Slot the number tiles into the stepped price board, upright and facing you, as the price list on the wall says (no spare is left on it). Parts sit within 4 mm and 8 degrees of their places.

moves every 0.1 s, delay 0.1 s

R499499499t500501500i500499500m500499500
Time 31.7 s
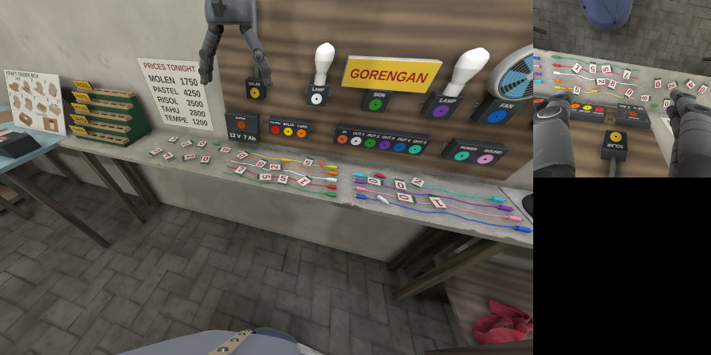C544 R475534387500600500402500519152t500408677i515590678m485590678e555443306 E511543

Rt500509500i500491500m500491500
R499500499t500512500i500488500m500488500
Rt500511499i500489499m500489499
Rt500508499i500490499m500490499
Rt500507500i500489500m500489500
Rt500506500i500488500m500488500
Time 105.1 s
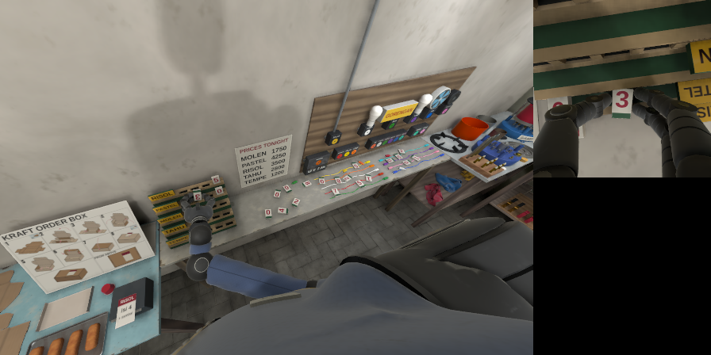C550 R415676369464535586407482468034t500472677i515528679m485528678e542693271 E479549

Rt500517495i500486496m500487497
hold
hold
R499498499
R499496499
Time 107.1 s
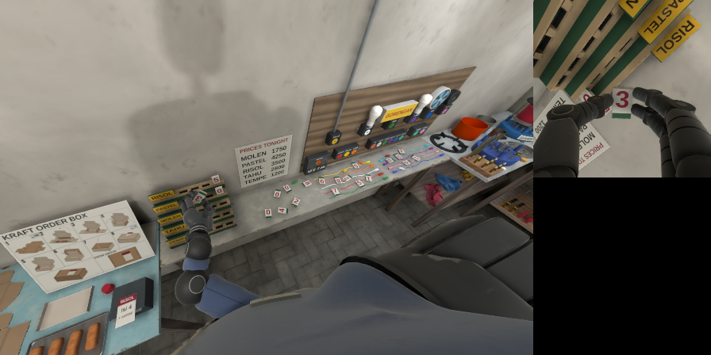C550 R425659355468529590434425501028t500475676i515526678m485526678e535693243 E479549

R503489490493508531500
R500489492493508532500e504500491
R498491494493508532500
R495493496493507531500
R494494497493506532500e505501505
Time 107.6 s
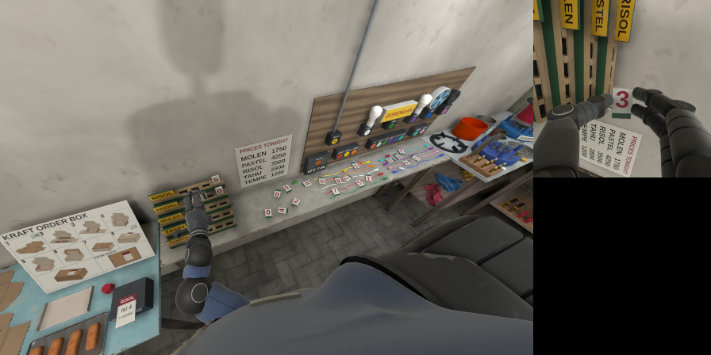C550 R426653350467524592488403521028t500475676i515526678m485526678e536692236 E479549

R492496499493505532500e508502513
R491497502493504532500e506502510
R489498503493504533500e505501505
R488500504494503533500
R485503506494502533500
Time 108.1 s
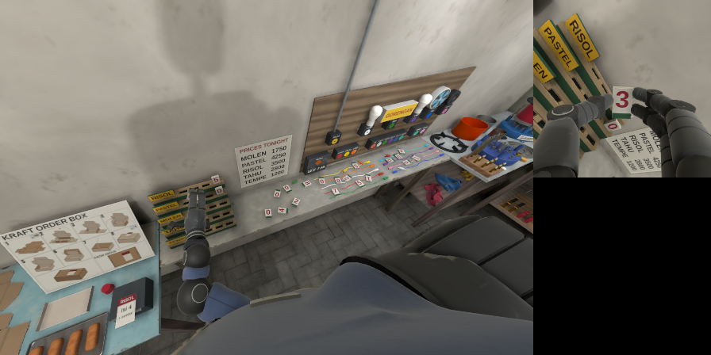C550 R422651351464516592546418532028t500475676i515526678m485526678e538693238 E479549

R484505508494501533500
R482506509495501533500e502501509
R480507511495501533500e499501510
R478508513496500533500
R477509514496500532500
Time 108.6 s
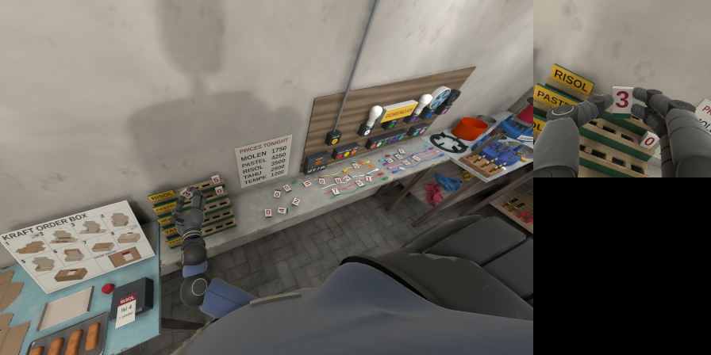C550 R413654356462504592585463537028t500475676i515526678m485526678e539693241 E479549

R478509515496500528500
R480508516497500523500
R485507514499499515500
R490505511499499507500e494500511
R495503508t500512496i500490497m500490497
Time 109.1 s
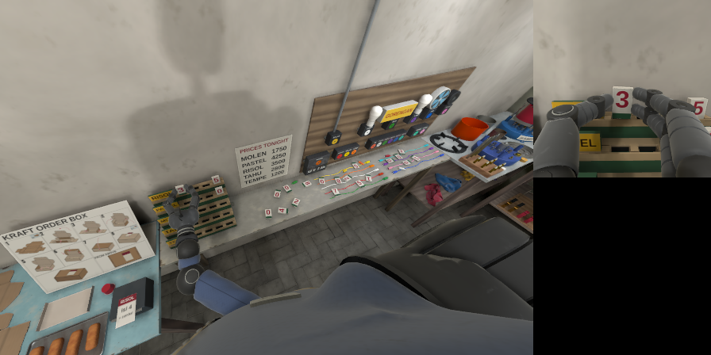C550 R402659365463491592592507538028t500475676i515526678m485526678e531692244 E479549

R498501505500500501500t500509497i500492498m500492498
hold
R499499499
hold
hold
hold
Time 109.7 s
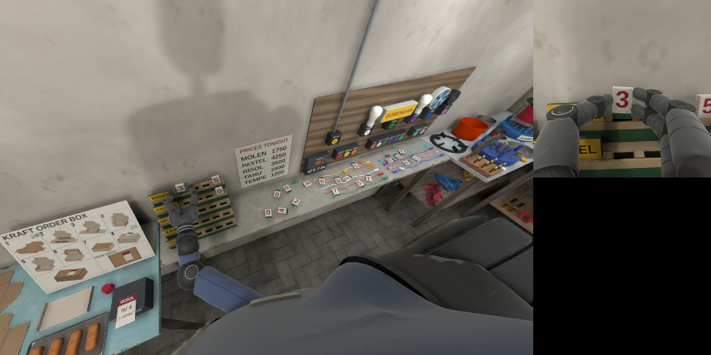C550 R401660368463491592592510538029t500474676i515526678m485526678e529692246 E479549

R500499500501500500500
R499500501503501501500
R499502502503501502500
R498502502502501501500
R499503502
R499503500
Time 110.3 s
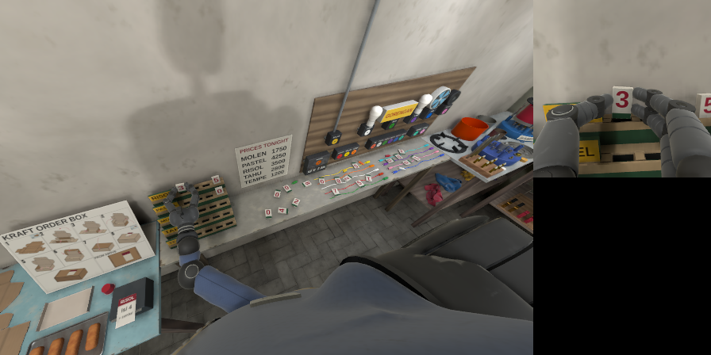C550 R401661369464487593592510537029t500474676i515526678m485526678e529692247 E479549

R500503499
R499502498
R499501499
R499501499
R499502499
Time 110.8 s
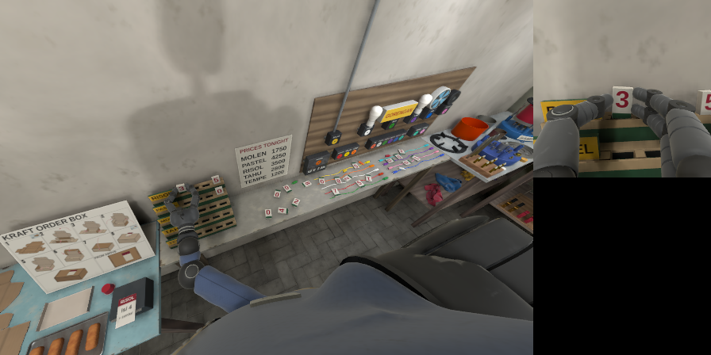C550 R400663369465487593592510537029t500474676i515526678m485526678e529692247 E479549

R499502499
R499502499
R499502499
R499502499t500505499i500496499m500495499
Rt500501500i500499500m500499500
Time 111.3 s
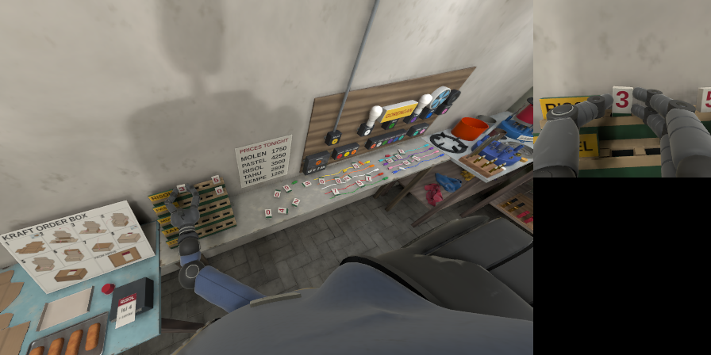C550 R400664370465487593592510537029t500474676i515526678m485526678e529692247 E479549

Rt500499500i500501500m500501500
R499499499t500498500i500502500m500502500
Rm500502500
hold
Rt500497500m500502500
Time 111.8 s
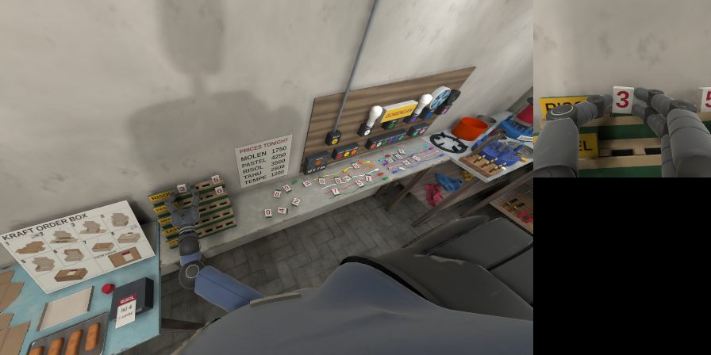C550 R400664370464487593592510537031t500474676i515529678m485527678e529692247 E479549

hold
Rm500502500
Rt500496501
Rm500502500
Rm500503500
Rt500495501
